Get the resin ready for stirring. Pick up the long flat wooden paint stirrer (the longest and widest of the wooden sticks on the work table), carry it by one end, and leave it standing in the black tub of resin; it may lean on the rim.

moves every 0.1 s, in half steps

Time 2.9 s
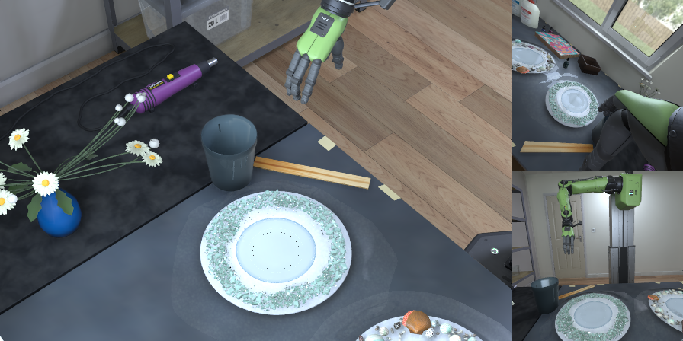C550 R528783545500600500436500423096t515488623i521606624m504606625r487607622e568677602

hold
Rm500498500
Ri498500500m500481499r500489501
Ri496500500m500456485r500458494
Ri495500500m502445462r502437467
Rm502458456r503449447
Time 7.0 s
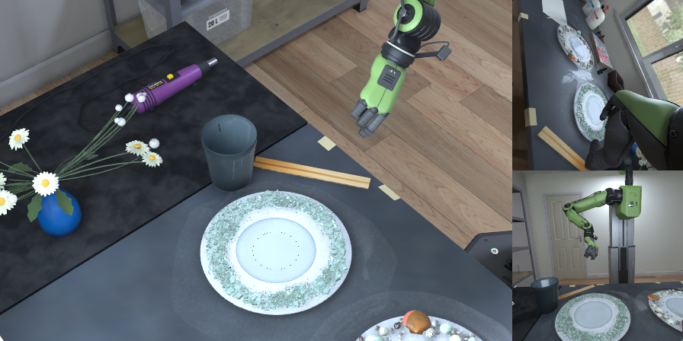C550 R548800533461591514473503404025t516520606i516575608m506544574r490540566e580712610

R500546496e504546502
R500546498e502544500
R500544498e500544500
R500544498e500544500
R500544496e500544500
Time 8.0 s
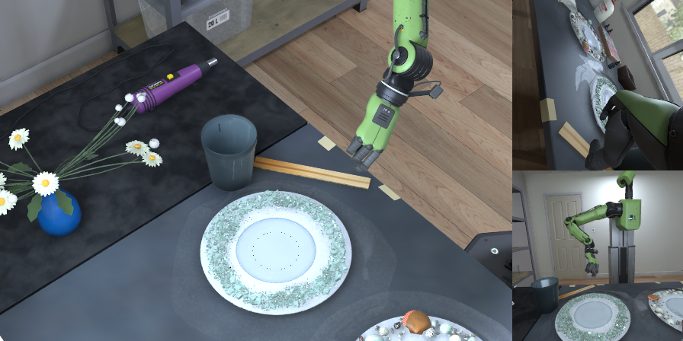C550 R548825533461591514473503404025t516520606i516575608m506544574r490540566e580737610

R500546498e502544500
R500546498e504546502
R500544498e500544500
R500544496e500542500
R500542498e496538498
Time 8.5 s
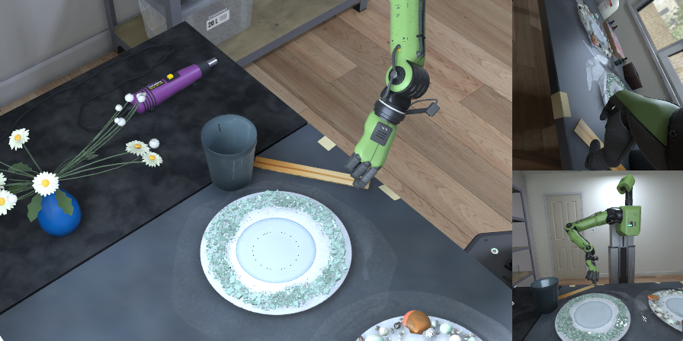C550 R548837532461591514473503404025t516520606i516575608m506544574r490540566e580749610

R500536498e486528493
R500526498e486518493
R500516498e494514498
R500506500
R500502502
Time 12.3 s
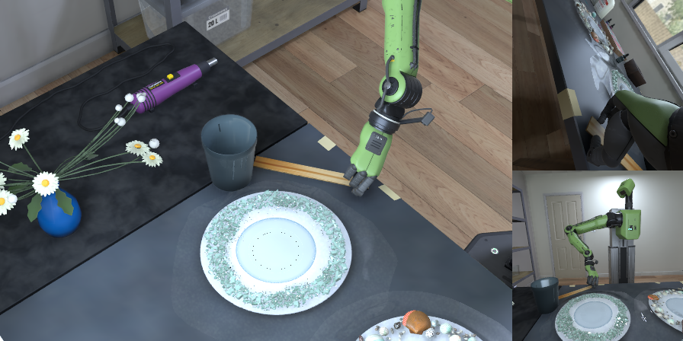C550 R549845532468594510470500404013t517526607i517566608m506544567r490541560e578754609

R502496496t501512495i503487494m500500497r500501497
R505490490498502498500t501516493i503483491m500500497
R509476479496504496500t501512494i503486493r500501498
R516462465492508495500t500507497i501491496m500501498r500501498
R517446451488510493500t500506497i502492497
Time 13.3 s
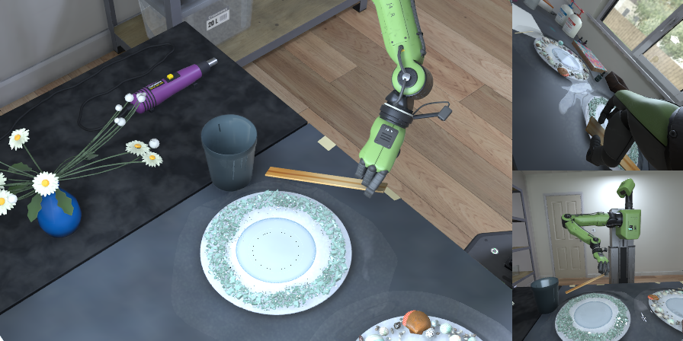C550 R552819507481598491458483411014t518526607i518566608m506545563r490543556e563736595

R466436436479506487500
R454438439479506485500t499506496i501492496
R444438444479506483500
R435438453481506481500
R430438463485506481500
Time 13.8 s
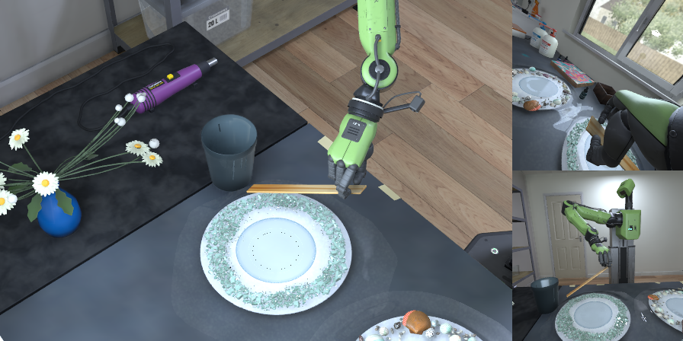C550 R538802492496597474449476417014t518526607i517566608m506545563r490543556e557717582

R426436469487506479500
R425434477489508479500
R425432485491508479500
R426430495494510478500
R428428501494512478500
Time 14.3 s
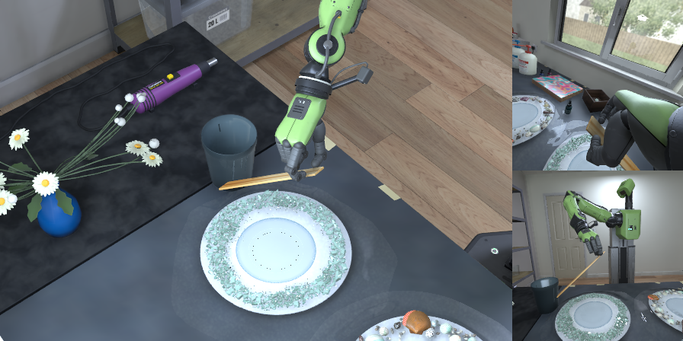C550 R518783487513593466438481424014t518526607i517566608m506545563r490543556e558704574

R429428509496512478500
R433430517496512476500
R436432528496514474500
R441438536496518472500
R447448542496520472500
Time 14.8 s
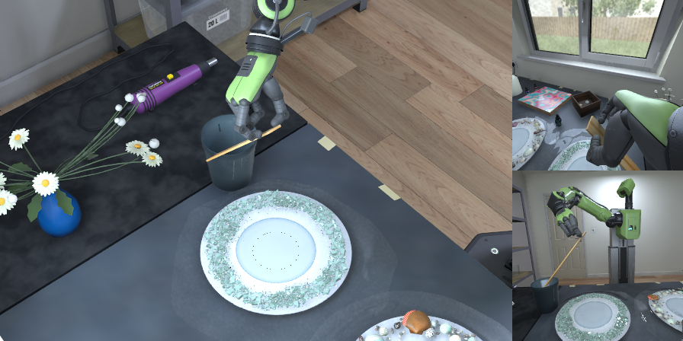C550 R500764494530586459425495434014t517526607i517566608m506545563r490543556e559699570

R455458547496520474500
R460470551496520474500
R464478554496522474500
R471486550498520476500
R477494545500518478500
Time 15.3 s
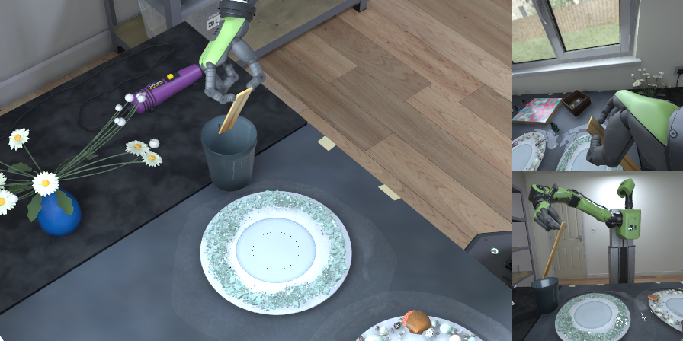C550 R491757508542575449415513450014t517526607i517566608m506545563r490543556e558702571

R486500531499514484500
R493500520499508492500
R497500510500504496500
hold
hold
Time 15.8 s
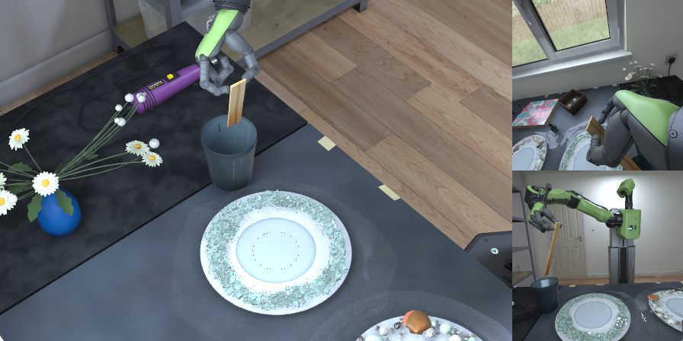C550 R489757512544572446413519455014t517526607i517566608m506545563r490543556e557704572

hold
hold
R500510502
R498528502500502502500
R496554504500506504500
R495576508500510506500
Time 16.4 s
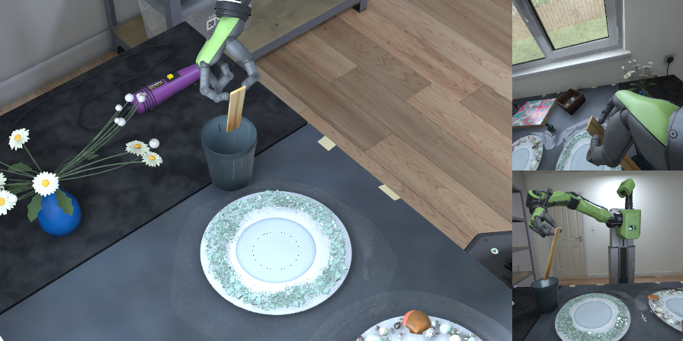C550 R489763512541573445412518457014t517526607i517566608m506545563r490543556e557707573

R495586508499512508500
R495584508499516510500
R495582508499520512500
R497574508499522514500
R498558506499520514500
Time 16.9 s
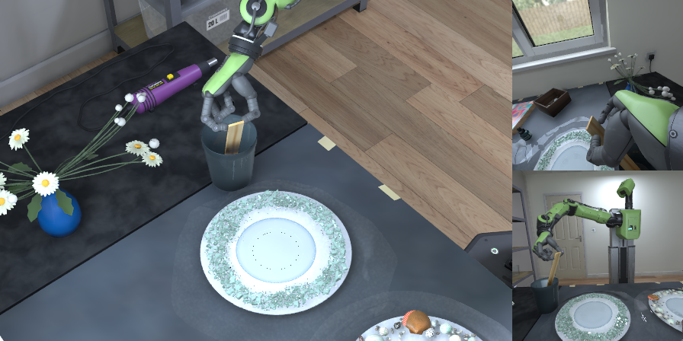C550 R487786514525575439405508471014t517526607i517566608m506545563r490543556e557716581

R498542504499520512500
R498530502497516508500
R500520502498512506500
R500512502500510504500
R500506500502506504500
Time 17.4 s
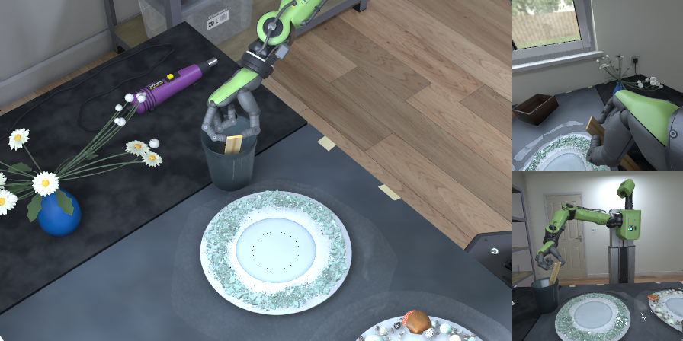C550 R486794515510576436401501485014t517526607i517566608m506545563r490543556e558721585

hold
R500500500500500500500
R500500500
hold
Rt499504498i502493497
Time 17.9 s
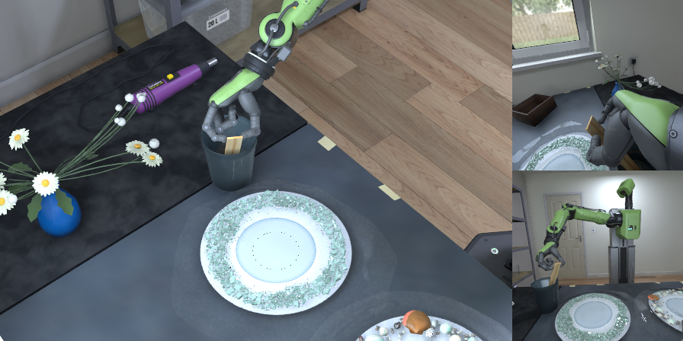C550 R486794515509576436401500486014t517526607i517566608m506545563r490543556e558721585

Rt499501499i500498499
Rt500499500i500501500
Rt500497500i499502500
Rt500496501i499504500
Rt499496500i499505500m500499505r500498504
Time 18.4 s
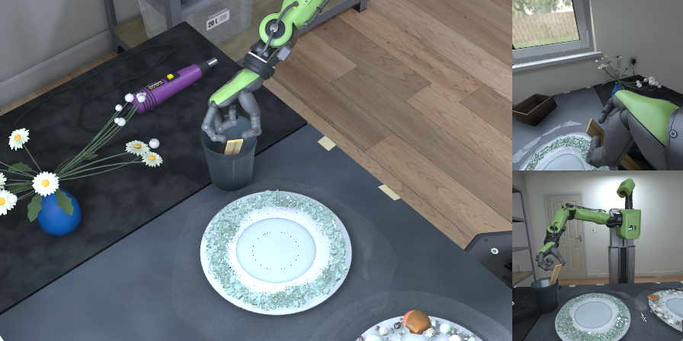C550 R486794515509576436401500486017t517524607i517568608m506545563r490543556e558721585

Rt500498500m500500506r500497506
Rm500500506r500498508
R500498500t500497500i500504500m500500506
R500492502496496500500t499495500i499505500m500499505r500500504
R498482504492494499500t500497500i500503500m500499504
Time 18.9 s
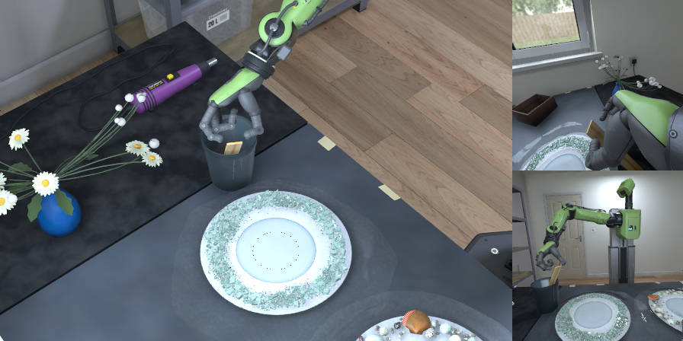C550 R486793515510576435401500485024t516519607i516574608m506544572r490540564e558721586

R495466508488488495500t499495501i499504500
R495448512486480493500i499504501m500500501r500500501
R495436514489480491500t499495504i499506504
R497434514491482491500t500498501i500502502
R499448510494488494500t500495507i500505507
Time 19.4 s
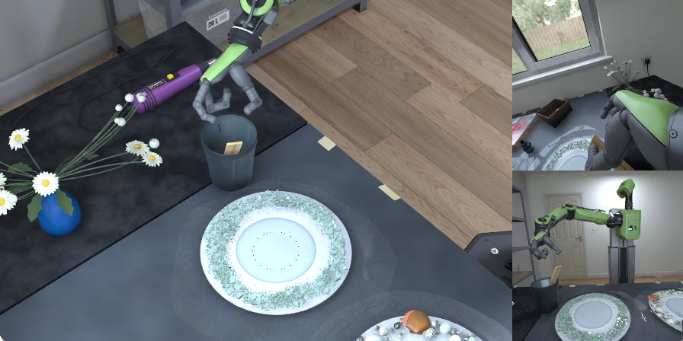C550 R486779518524568430405503470034t516513610i515581611m506543574r490540566e559721587

R501468508496492498500
R502486504t499497505
Ri500500501
hold
hold
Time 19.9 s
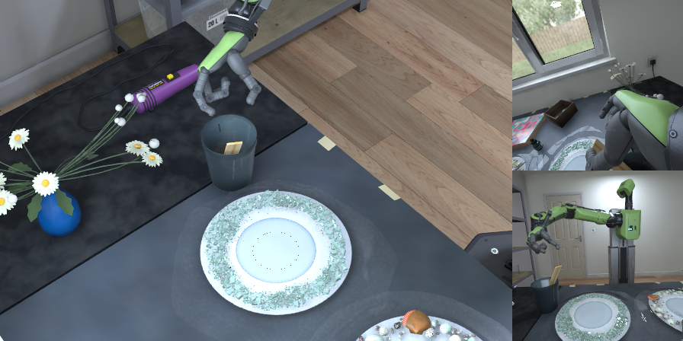C550 R486775519528566430406504466039t515510616i515584617m506543574r490540566e559720587

hold
hold
hold
hold
hold
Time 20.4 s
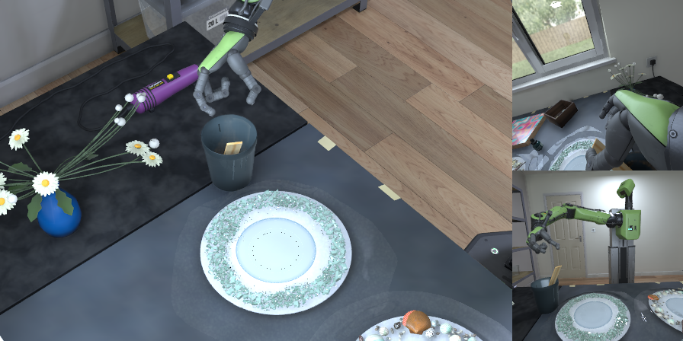C550 R486775519528566430406504466039t515510616i515584617m506543574r490540566e559720587

hold
hold
hold
hold
hold
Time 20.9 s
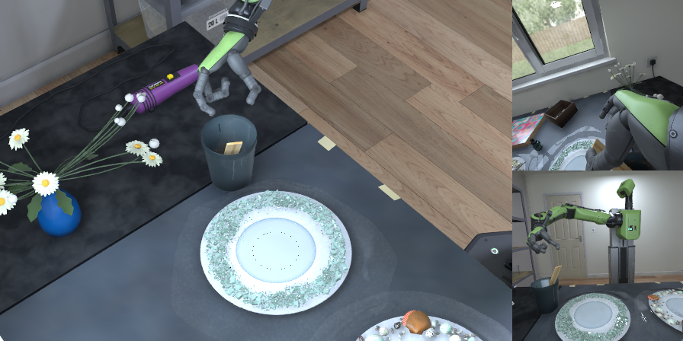C550 R486775519528566430406504466039t515510616i515584617m506543574r490540566e559720587

hold
hold
hold
hold
hold
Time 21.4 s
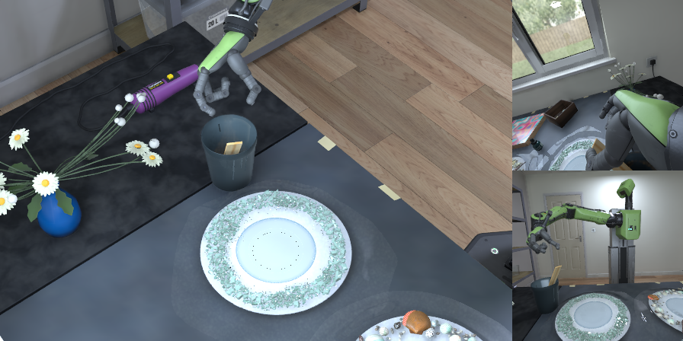C550 R486775519528566430406504466039t515510616i515584617m506543574r490540566e559720587

done
